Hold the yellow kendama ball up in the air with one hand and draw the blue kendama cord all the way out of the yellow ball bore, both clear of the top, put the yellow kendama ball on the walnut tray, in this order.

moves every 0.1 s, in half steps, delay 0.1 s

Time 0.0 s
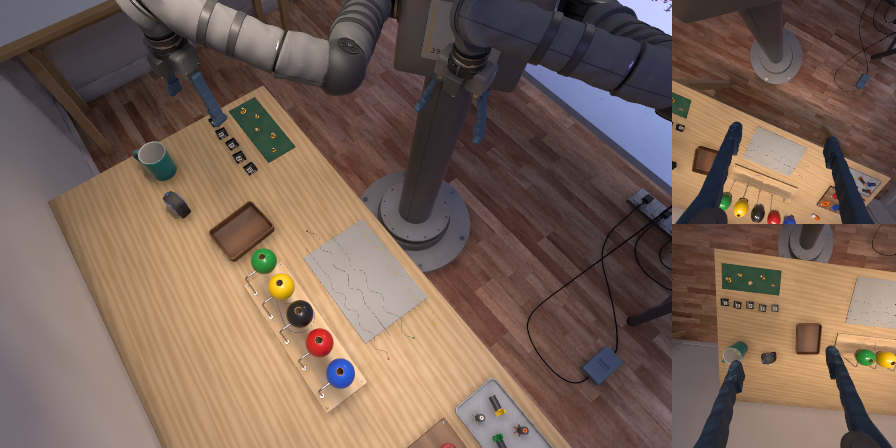C564 R422680409500600500578500438124e499646399 L556683396500600500578500438124e633630367

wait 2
R497500503500502502500
R493498506501506504500
R488496511501510506500
R481494515502516510500
R476490521505520511500
R471488524506524515500e487522497
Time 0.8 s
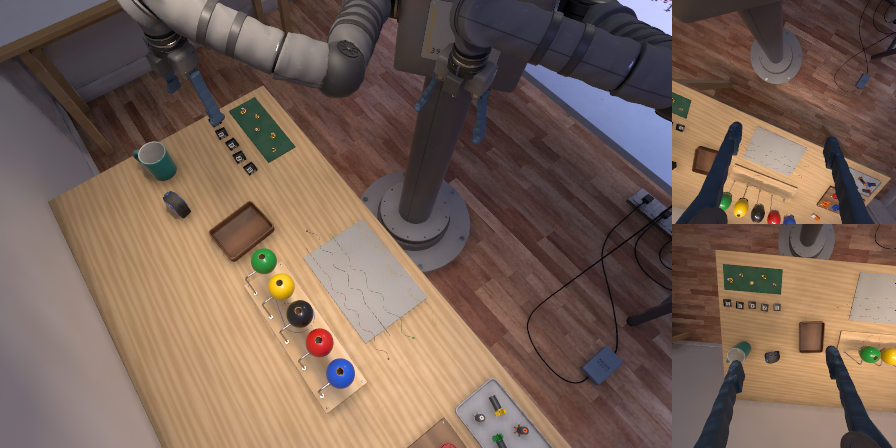C564 R421679410497600501575503434124e499647399 L556683396500600500578500438124e633630367

R466484529507530519500e487526497
R463480532506534523500e487532497
R458474538505538528500e483540496
R457470540506540531500e481548497
R455462543506544538500e479554497
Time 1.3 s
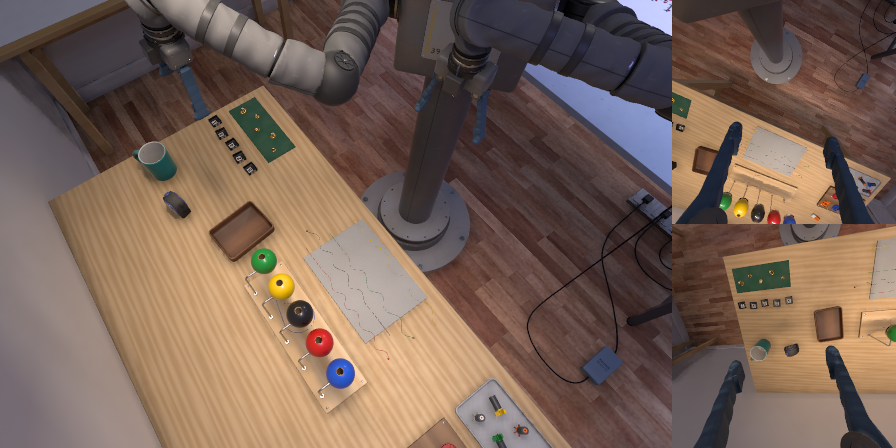C564 R413676416483598507557516420124e495654399 L556683396500600500578500438124e633630367

R455456541507546542500e477558500
R456448538506548546500e475564500
R458440536505548550500e474568503
R462432528502548557500e474574505
R468424521499546562500e475580508
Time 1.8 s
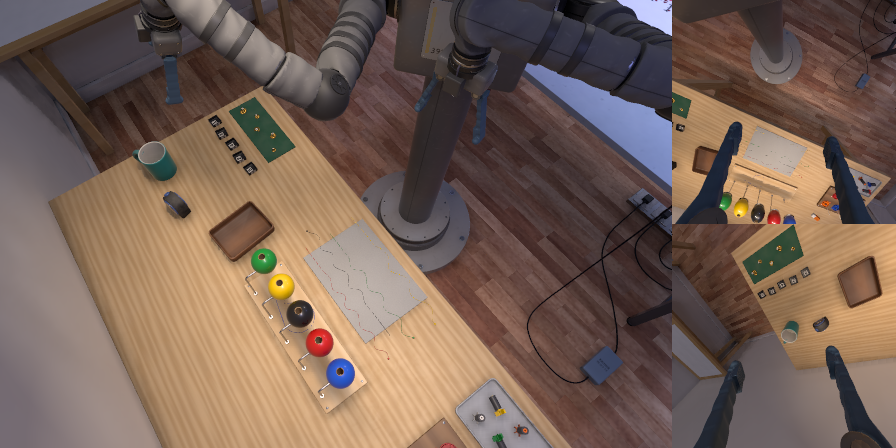C564 R406667423463591518527529408124e491663399 L556683396500600500578500438124e633630367

R475416508499542568500e474586511
R484410496498538573500e473590515
R495406479495532578500e474594519
R507406461492526581500e475598525
R519408439491518585500e475602531
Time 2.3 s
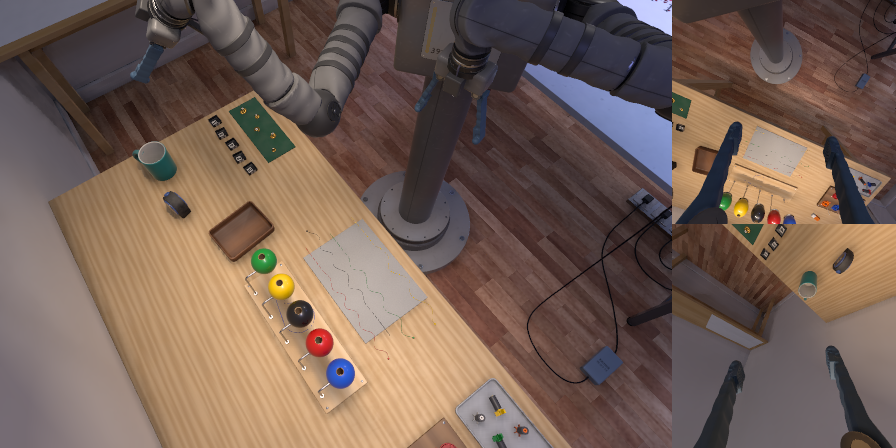C564 R401649424431564533482530406124e485683402 L556683396500600500578500438124e633630367

R535414419489508585500e475604538
R548422399493498586500e472606544
R561434385501488582500e464604555
R569448377516482578500e452598564
R571464374537480571500e435588577
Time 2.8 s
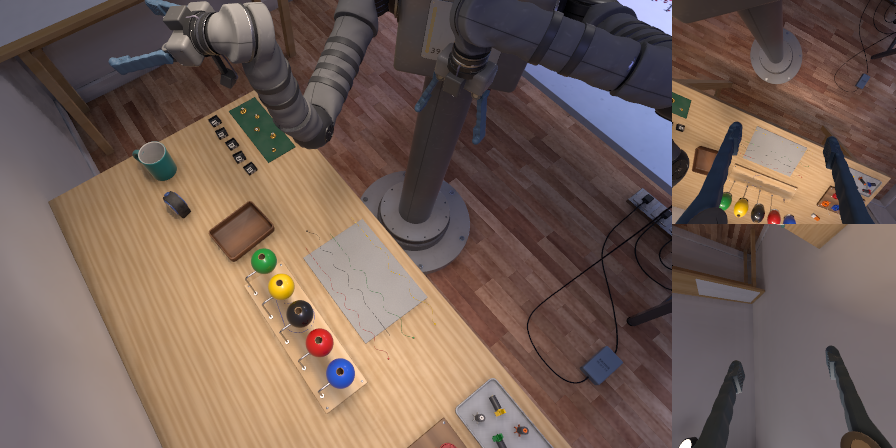C564 R407634410409524535467511406124e481699408 L556683396500600500578500438124e633630367

R567482382564484564500e414572592
R554500395591498555500e395554606
R537520412611514548500e381534617
R519538429623530545500e377516625
R504554445629546543500e379500632
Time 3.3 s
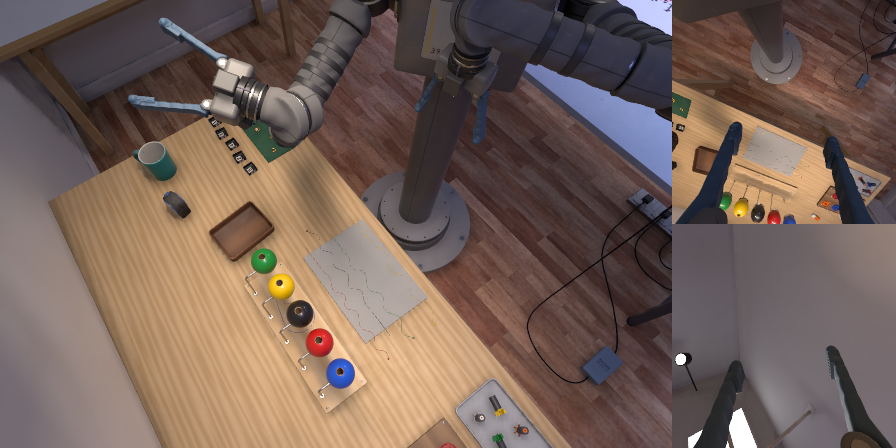C564 R420630388408471525465536413124e466712424 L556683396500600500578500438124e633630367

R496562460633562544500e385488639
R497558474640582553500e392474641
R517536485642606571500e401462643
R555510488635628591500e413452634
R600490480619644610500e431446617
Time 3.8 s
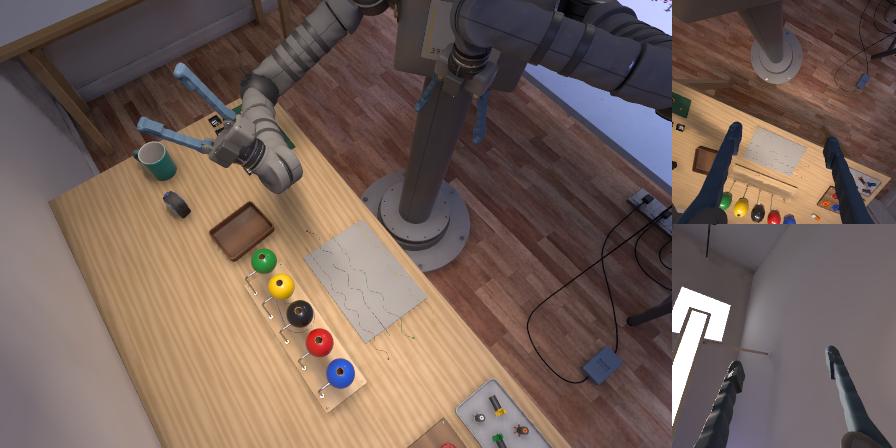C564 R421640380434426512425566490124e444710450 L556683396500600500578500438124e633630367

R642488467596654624500e445446593
R670504454568658635500e460450570
R682528445541656642500e470454551
R681554439513650647500e477458533
R670578440488638648500e484462517
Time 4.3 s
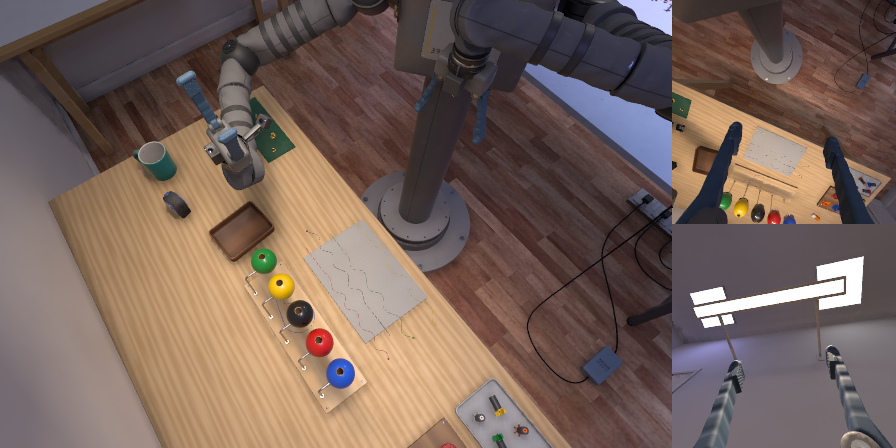C564 R450641372515403480463476590124e433700469 L556683396500600500578500438124e633630367

R654594442466626647500e486466503
R636606444448610643500e492468492
R619612449433594639500e494470483
R603618451423578635500e496470476
R585618451417564633500e499472471
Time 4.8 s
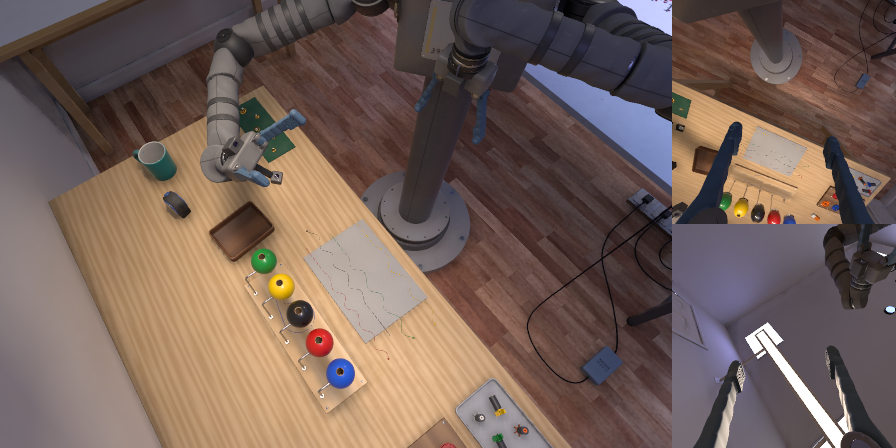C564 R478660362571439464553511584124e431694468 L556683396500600500578500438124e633630367

R568618452412552630500e500472469
R547618451411540626500e500472469
R526616450410530622500e500470469
R507612449413522618500e501470471
R490604447416514615500e501470473
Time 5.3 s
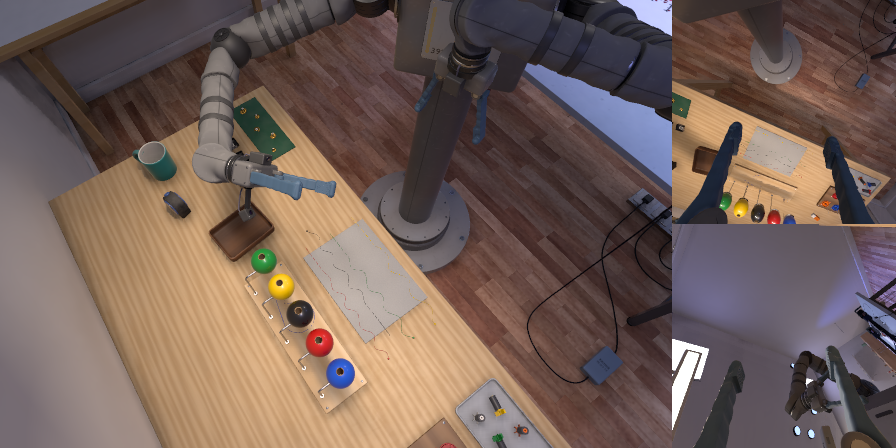C564 R489683352590488459528589535124e431690462 L556683396500600500578500438124e633630367

R476596448419508610500e502472475
R464586447424502606500
R454576450429496601500
R446566450434494597500
R442556453439490592500
